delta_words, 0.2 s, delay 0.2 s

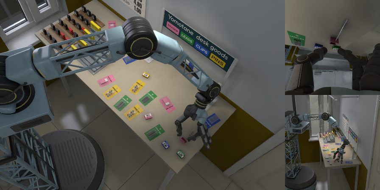R 266 1185 458, -29 79 -55, 88 0 -47, 32, tips 0 -29 176, 30 125 157, 0 27 178, -30 122 159. Base. Camera 2087, 3 86 50, 100 -4 0

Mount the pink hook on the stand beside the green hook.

R right 1 down 4 away 1 ccw 1 close 1t500499500m500500500r500503497 B500500500
